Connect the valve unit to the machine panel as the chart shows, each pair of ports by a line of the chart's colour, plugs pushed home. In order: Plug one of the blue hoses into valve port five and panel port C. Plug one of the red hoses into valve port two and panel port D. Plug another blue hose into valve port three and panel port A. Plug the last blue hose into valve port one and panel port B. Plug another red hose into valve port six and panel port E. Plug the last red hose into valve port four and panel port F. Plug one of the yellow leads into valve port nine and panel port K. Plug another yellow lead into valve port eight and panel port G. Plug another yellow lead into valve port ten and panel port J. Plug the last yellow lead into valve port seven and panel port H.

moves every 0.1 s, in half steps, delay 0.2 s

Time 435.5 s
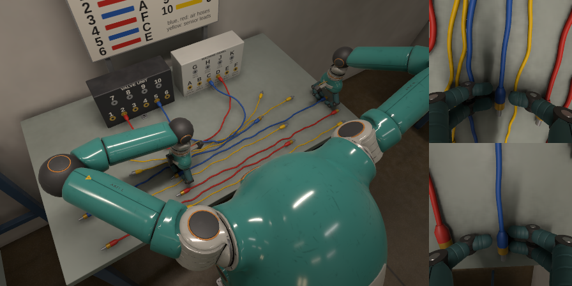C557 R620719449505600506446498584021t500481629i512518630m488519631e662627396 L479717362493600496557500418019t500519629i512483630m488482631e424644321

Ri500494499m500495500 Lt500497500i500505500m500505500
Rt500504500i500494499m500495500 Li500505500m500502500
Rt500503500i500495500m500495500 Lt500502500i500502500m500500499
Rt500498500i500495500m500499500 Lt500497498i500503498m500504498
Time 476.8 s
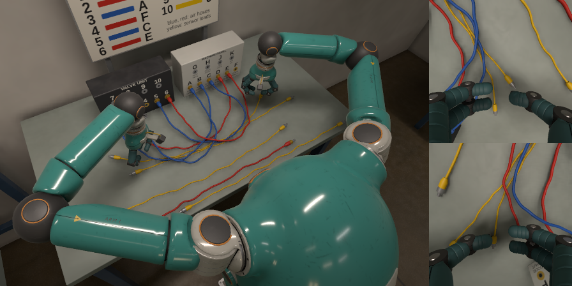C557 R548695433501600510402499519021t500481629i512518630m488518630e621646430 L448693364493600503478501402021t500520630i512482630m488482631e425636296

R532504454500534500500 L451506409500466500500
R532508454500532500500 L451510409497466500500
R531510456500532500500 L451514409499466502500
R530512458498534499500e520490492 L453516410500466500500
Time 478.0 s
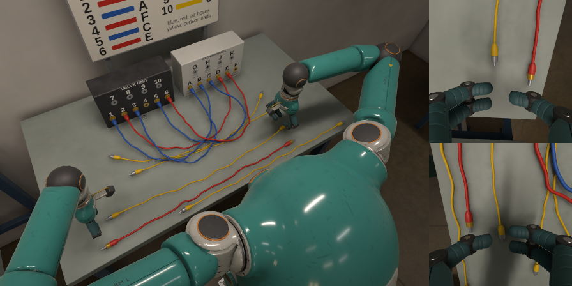C557 R567702406505600507441498580021t500481629i512518630m488518630e636643425 L422701314492600498553502415021t500520630i512482630m488482631e441626245

hold
B499500500
B490499500
B476496499
B466494498
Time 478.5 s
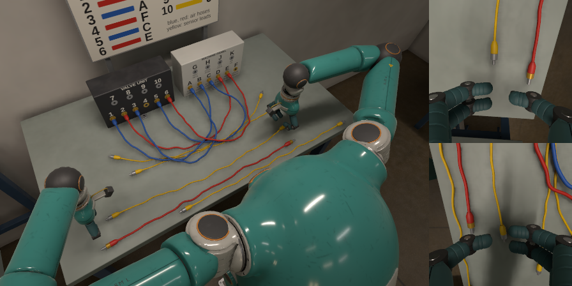C557 R567702406505600506442498581021t500481629i512518630m488518630e636643425 L422701314492600497553502415021t500520630i512482630m488482630e442626245

B465494498
B474496499
hold
hold
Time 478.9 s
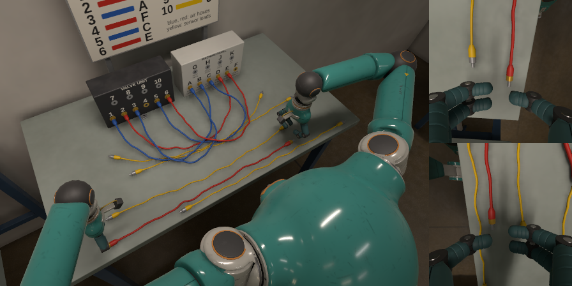C557 R576702396505600506442498581021t500481629i512518630m488518630e645643415 L431700305492600498553502415021t500520630i512482630m488482631e450626236

hold
hold
hold
hold
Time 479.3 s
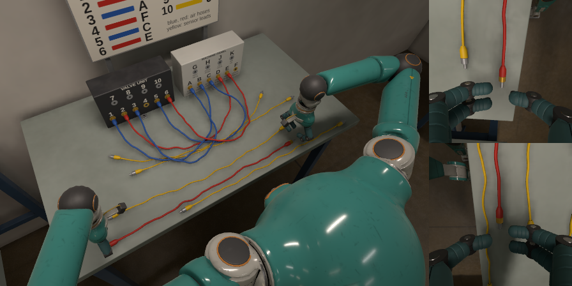C557 R577702395505600506442498581021t500481629i512518630m488518630e647643413 L431701304492600497553502415021t500520630i512482630m488482631e451626234

hold
R492522497498502499500 L503524502
R489544492498504499500 L510546502
R487550494498504499500 L511556505
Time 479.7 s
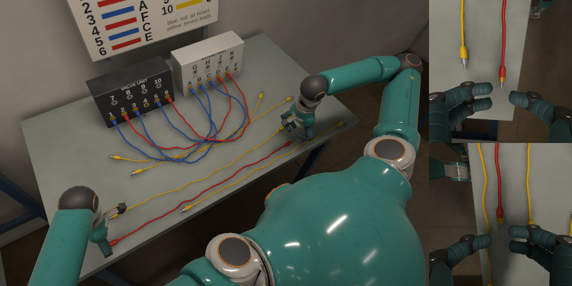C557 R577702395505600506442498581021t500481629i512518630m488518630e646643413 L432701303492600497553502415021t500520630i512482630m488482631e451626234

R489548495 L508554503
R492542497500502500500 L506546502
R497534498500502500500 L503536500
R498526499500502500500 L502528501
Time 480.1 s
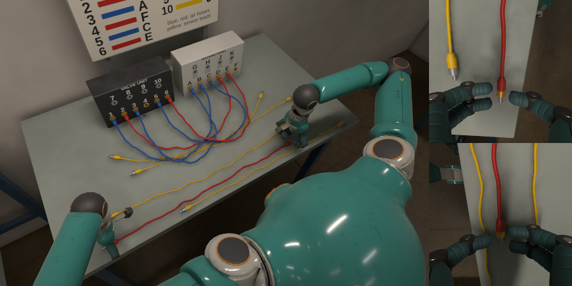C557 R575712393506600505444500583021t500481629i512518630m488518630e642650415 L434712304492600497553502415021t500520630i512482630m488482631e449627237

R500520500 L500522500
R500512500
R500504500
hold
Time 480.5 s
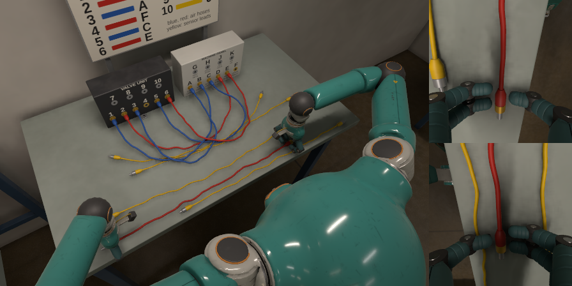C557 R574718393507600504445500584021t500481629i512518630m488518630e641654415 L434718304492600498553502415020t500519629i512482630m488482631e447628239

Li500499502
R500500500t500504500i500496500m500496500 Lt500497501i500503502m500504500
R502500501t500505500m500495500 L498500499t500496501i500504501m500505500
Ri500495500m500495500 L498496499
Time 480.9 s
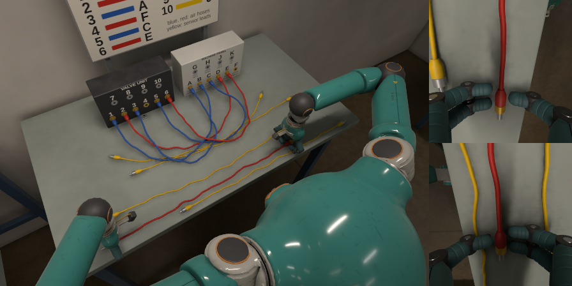C557 R575719393506600504445500583021t500481629i512518630m488518630e641654415 L434718304492600498553502415020t500519629i512482629m488482631e447628239

Rt500504500i500495500m500495500 Lt500496500i500504501m500505500
Rt500501500i500495500m500498500 L500496500i500505500m500505500
Rt500498500i500498500m500501500 Lt500502500i500505500m500500499
Rt500503497i500497498m500496498 Lt500501499i500500499m500501499
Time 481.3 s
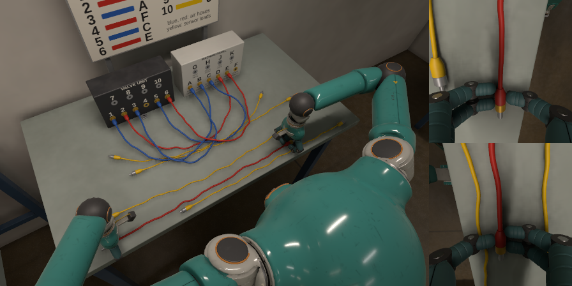C557 R575719393506600504445500583011t500485630i512513630m488513631e642654415 L434718304492600497553502415011t500515630i512487631m488486631e447628239

Rt500509495i500494496m500492496 L500500500t500496497i500502498m500504498
Lt500490495i500505497m500507497
hold
R500498500500498500500 L500498500i500506497m500506497
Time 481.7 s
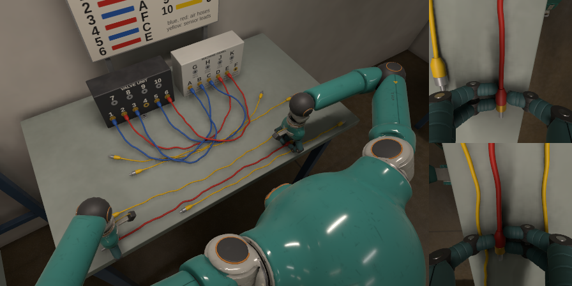C557 R575719393506600504445500583009t500486629i512511630m488512630e642654415 L434717304492600497553502415010t500515629i512488630m488488630e447628239

R500486500 L500486500m500507497
R500468500500496500500i500494497m500493497 L502468501500504500500t500492496i500507497
R497452500500484500500 L504450505500516500500
R494442505500472500500 L504438512498530499500m500508497
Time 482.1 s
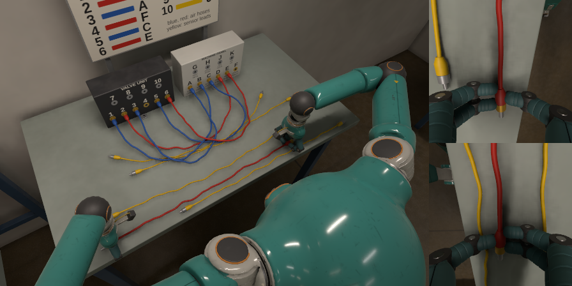C557 R575716393506600505444500583008t500486629i512511630m488512630e642653415 L434715304492600497552502415008t500514629i512489630m488489630e448628238

R490438518498466499500t500508495i500493497 L505430535498536499500t500491495i500508496
R487440530498464499500t500509495m500492496 L507430556501536498500m500508496
R480446539499464502500 L510444576500536497500t500490495m500509496
R477456547499466502500i500492496 L511458588498536499500t500489494i500509496m500509495
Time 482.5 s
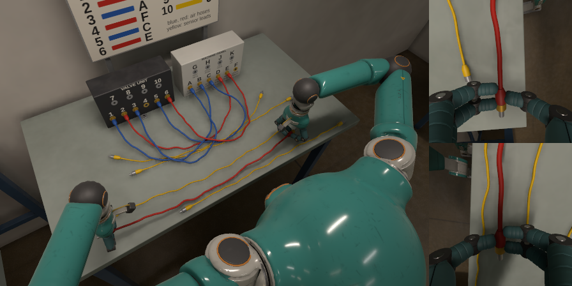C557 R573704395506600506428500569008t500486629i512511630m488512630e642647415 L435701310492600499532502405007t500513629i512489630m488489631e449627237

R474464555498466499500e488486504 L514470595500536500500i500509495
R473470559500464500500 L513476597500536500500t500489493i500510495m500510495
R472474561500464500500 L513476597500536500500e472512595
R472478561500466500500 L516478596500536500500
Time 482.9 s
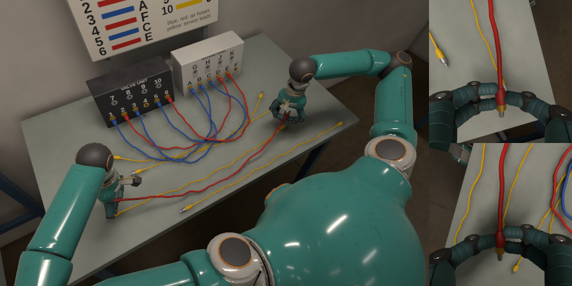C557 R568694407504600506412500547008t500487629i512511630m488511630e640643415 L438692329493600501505501400007t500513629i512489631m488489631e440631252

R472482564500464500500 L517482597500536500500
R474488562500464500500 L521490595500534500500
R474492562502466501500t500510495m500491496 L527498594502536501500
R474498565502466501500t500510494i500491496 L530506594502536501500
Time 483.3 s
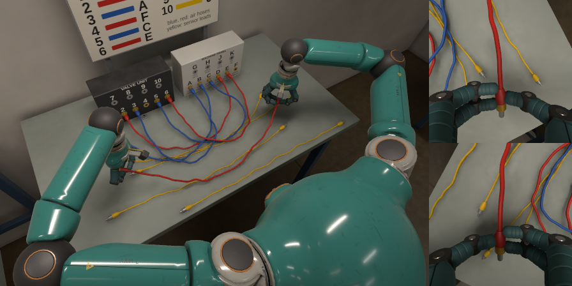C557 R561690421502600506402501522008t500487629i512511630m488511630e635643417 L442688351494600502477500403006t500513629i512489631m488489631e435634273

R474510565499464502500t500511494 L535516590500536500500
R475520563499464502500m500490495 L540524589500536500500e517514587
R480532559502464501500 L545530585500536500500
R482540553502464501500i500490495 L543534581502536501500
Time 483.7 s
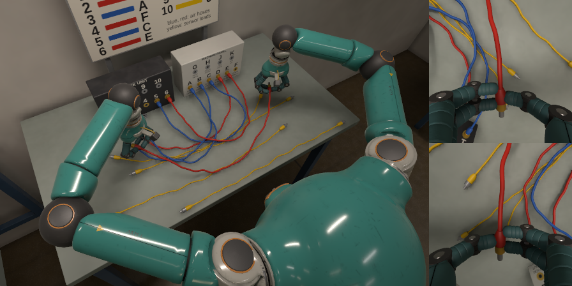C557 R555691435500600506400500495007t500487629i512511631m488511630e629645418 L449690371494600503451500413006t500513629i512489631m488489631e436638294

R481544552502464501500 L541540580503536500500
R481544552502466501500e473514503 L537540580501536498500
R479544551500466500500 L523544579500536500500
R474542550500466500500 L507546578502534501500
